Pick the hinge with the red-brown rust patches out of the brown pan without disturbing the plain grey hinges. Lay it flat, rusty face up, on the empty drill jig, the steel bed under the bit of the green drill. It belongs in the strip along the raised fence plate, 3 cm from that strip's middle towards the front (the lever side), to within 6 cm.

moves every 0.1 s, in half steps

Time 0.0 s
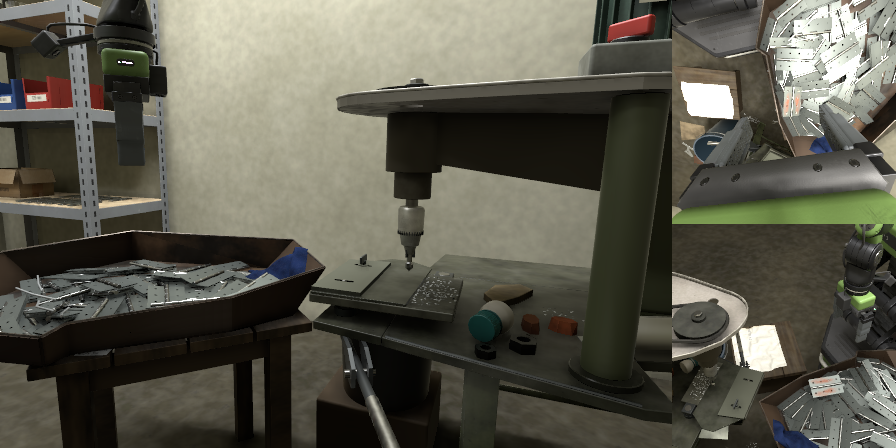C510 R433505389500600500460500592094e415387366

R497498500
R498504501
R497518500e501522502
R499536498e501540502
R497548497e503552500
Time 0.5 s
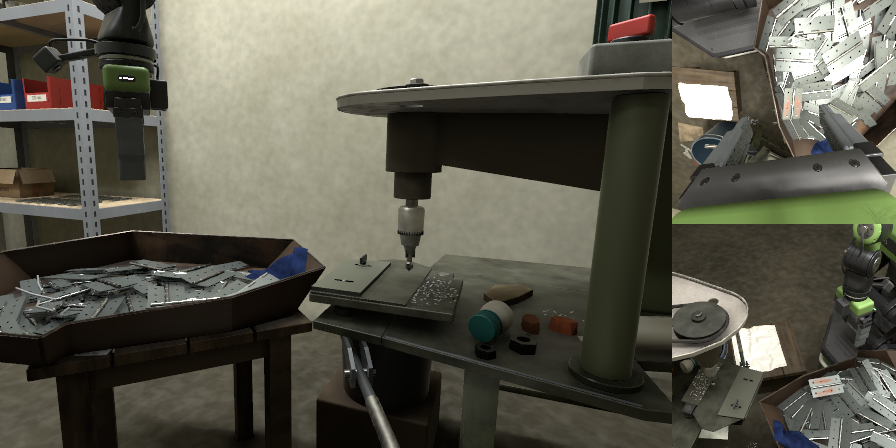C510 R433510389500600500460500592094e416391366

R499548498e504552502
R497542500e503546500
R498534501e500540500
R500522500e499530496
R500508500
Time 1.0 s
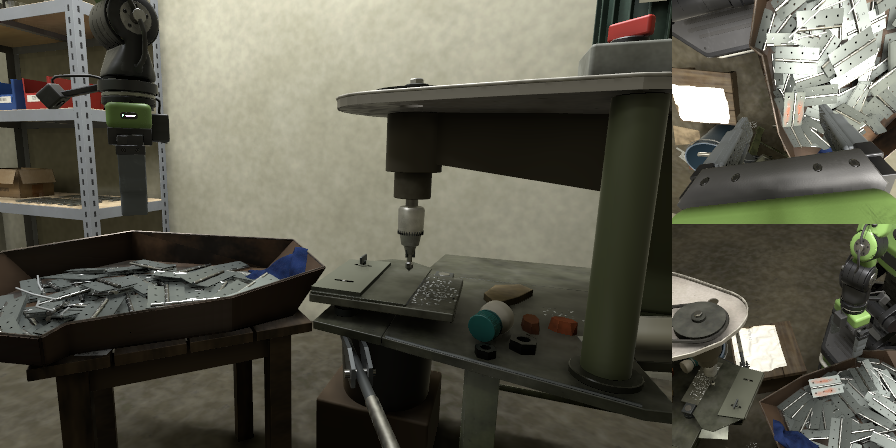C510 R433520388500600500460500592094e416402366

hold
hold
hold
hold
R501508504501502492460
R506518508500502482460
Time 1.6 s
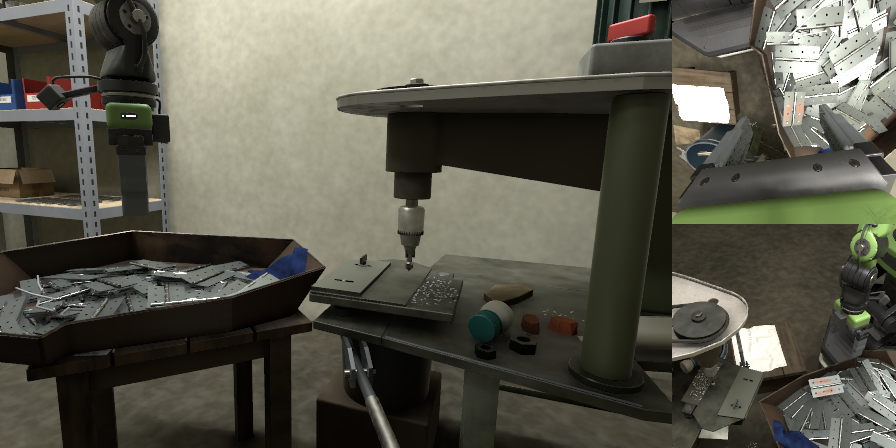C510 R434520389502600500461501592094e415402367

R508528512498504473460
R510532512498506467500
R513534515500506463460
R516536515500504460460
R513536515499504459461
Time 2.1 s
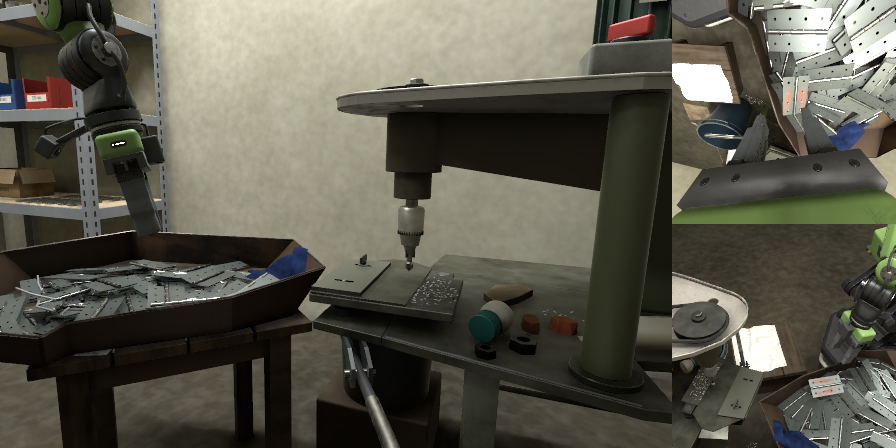C510 R437529392530595499466512593041e406411379

R513534515499506459500
R513534515500506460500
R513534515500506460500
R513532515499506462500
R512530514500506463500
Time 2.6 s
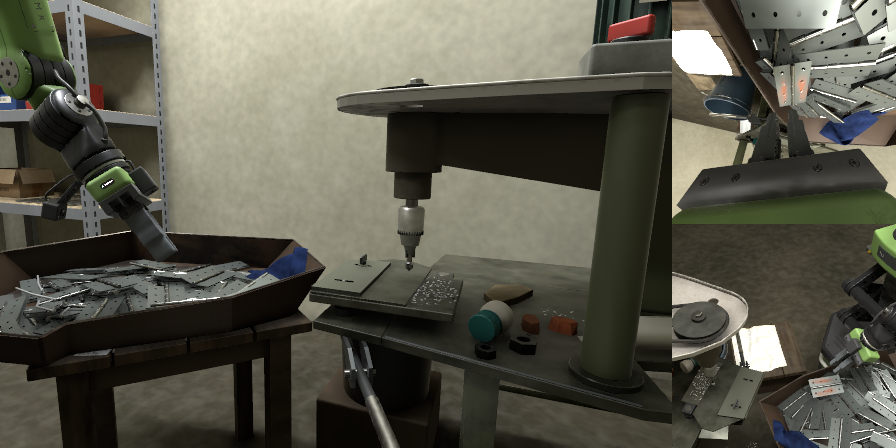C510 R441538396561579495477523595016e391431391

R509524511501504467500
R506520508501502473500
R505518509500502482500
R504518507500502487500
hold
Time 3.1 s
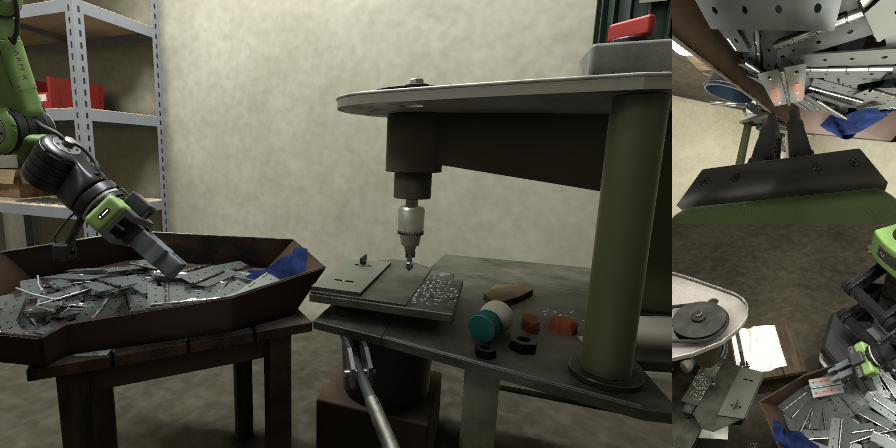C510 R443544399576565493485527595016e381448394

R500504500
hold
hold
R497514500498500501500
R499530498496500501500
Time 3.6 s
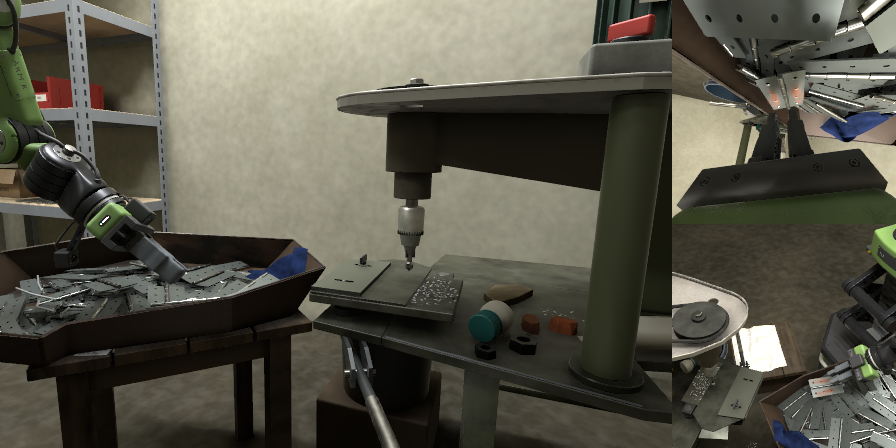C510 R443547399576565493486527595016e380451394

R500536497
R499534498498500501500
R499524498
R500512497
R499504498
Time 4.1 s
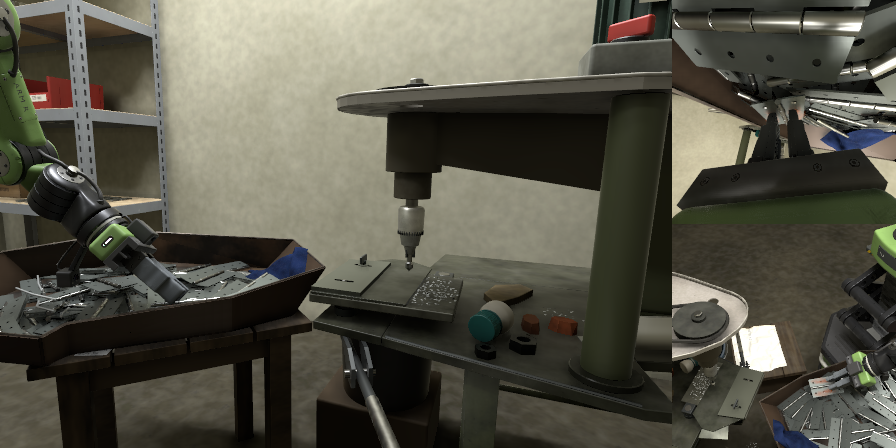C510 R443554399576565492486529595016e380458392

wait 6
R499498498
hold
hold
hold
R500498500500502500485
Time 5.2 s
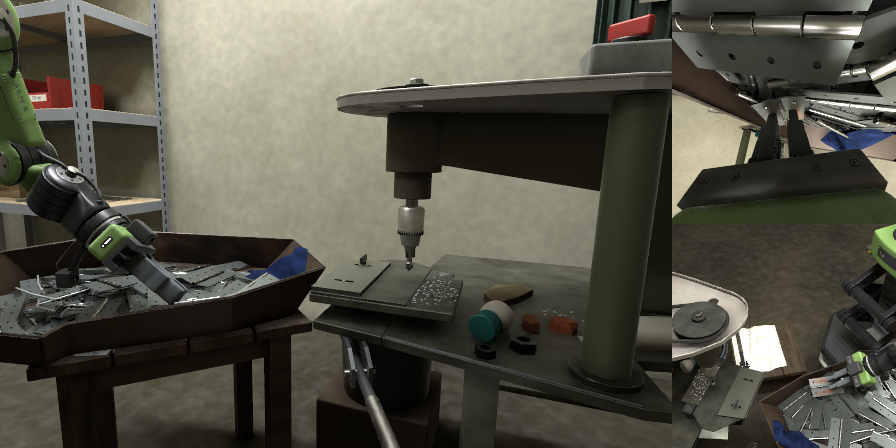C510 R443554399576565492485529595016e380458392

hold
hold
hold
hold
hold
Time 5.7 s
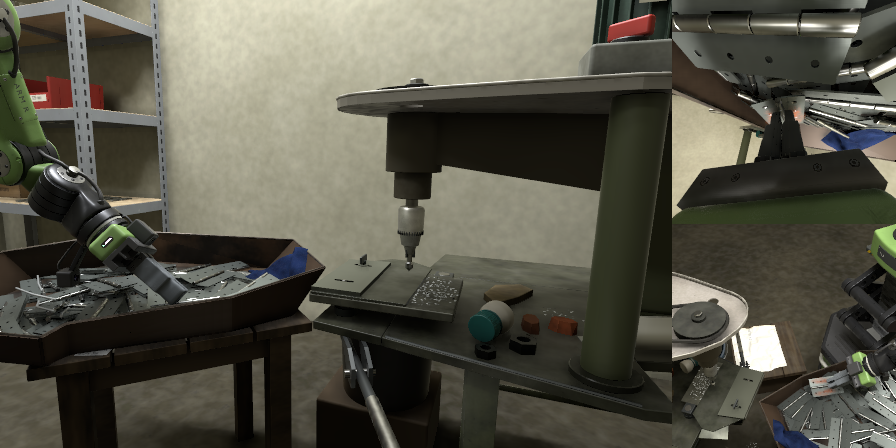C510 R443554399575565491486529595006e380458392

R499494498503498500500
R499486498507498502500
R499476498511500504500
R499466498514502504500
R499460498514500504500
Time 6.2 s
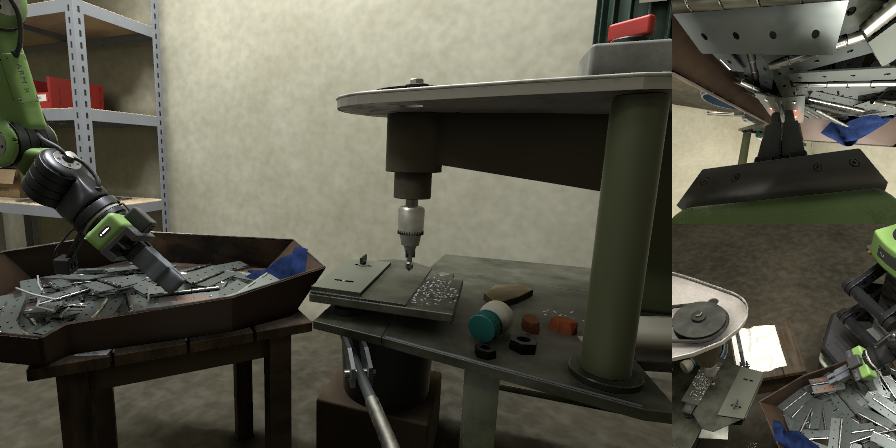C510 R443549398574568497485520597006e383452393

R499458498512500505500
R500458497512500505500
R502458499514500504500
R500464500514500504500
R499472498514500504500
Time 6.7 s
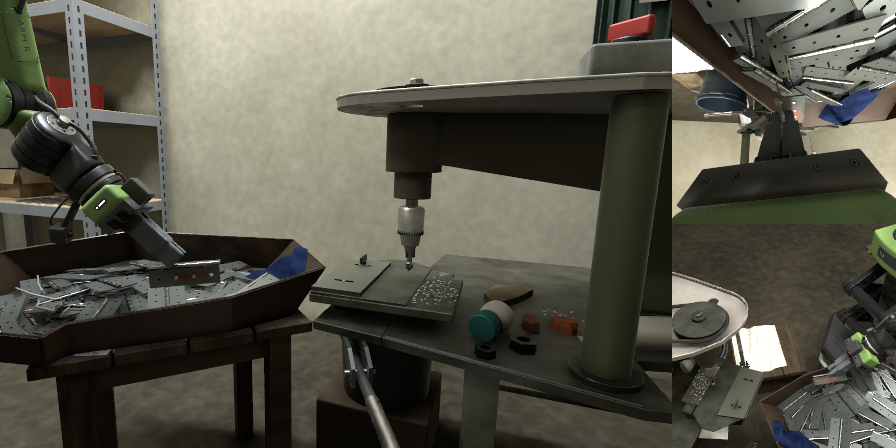C510 R443539398570571506484507598006e387438393

R499482498511500504500
R499492498
hold
hold
R500488500499498498500
R504478499499494498500
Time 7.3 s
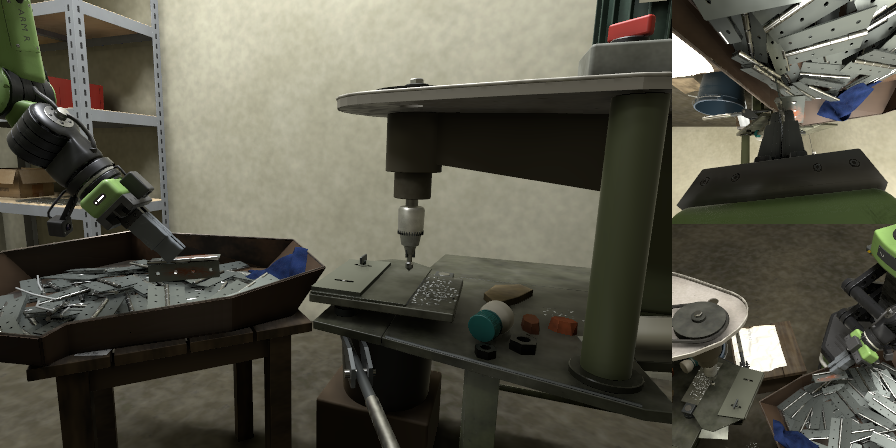C510 R443537398569571509483504599006e389435392

R512470495499492498500
R522468492500492500500
R534470487500488500500
R545474485499486498500
R557482480499484498500
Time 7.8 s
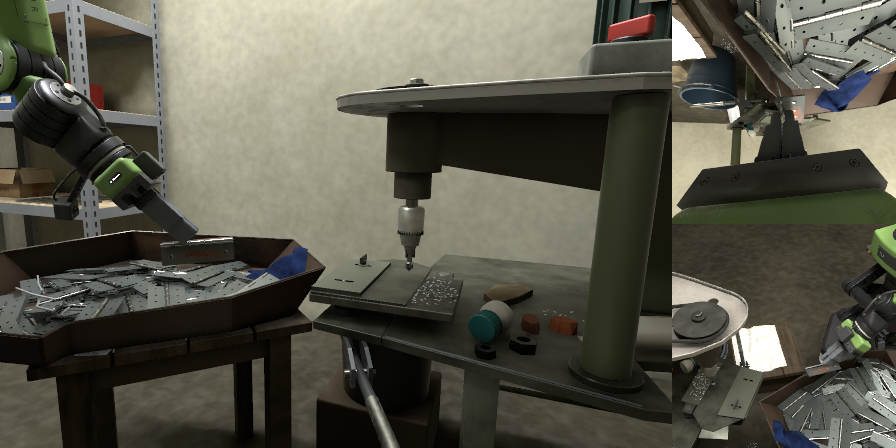C510 R450530396569571515474505596006e395427389

R567486477499482498500
R570490474499482498500
R570492477499482498500
R570496477499480498500
R570498477497480500500
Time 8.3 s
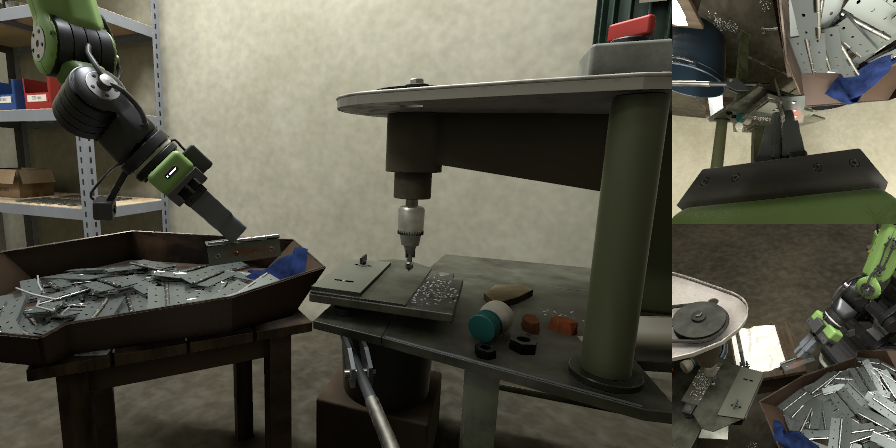C510 R469528390566571525458507591006e413424379

R570500480497482500500
R571500482499482498500
R571502482499480498500
R570502480499480498500
R568504481499480498500
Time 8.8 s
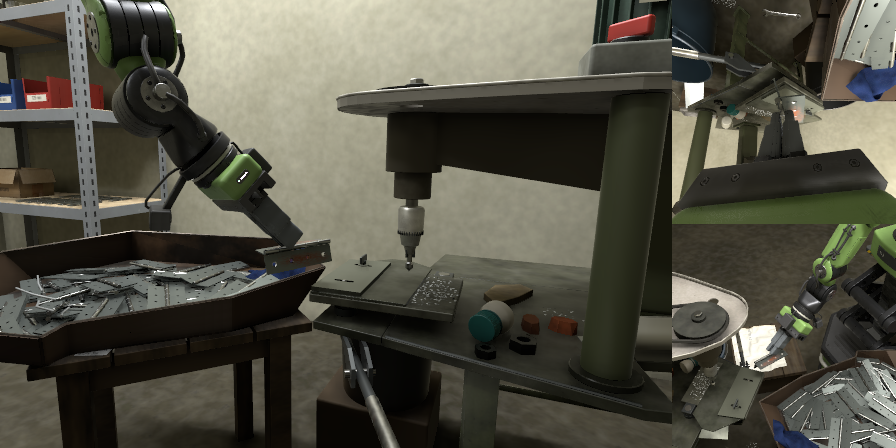C510 R488529385562571535444509582006e427427366

R569504483497480500500
R571504484497482500500
R569504483499482498500
R564504482499482498500
R558504485499484498500
